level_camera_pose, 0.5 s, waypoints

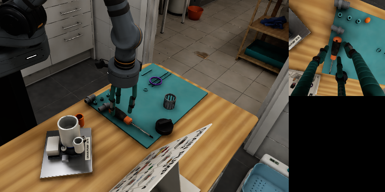R -37 615 636, -5 100 5, -30 -6 95, 57. Base. Camera 672, 5 65 75, 100 -8 0
R491654409495600505470494595057 B500500500

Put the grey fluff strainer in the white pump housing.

R509642416499600501511500599057
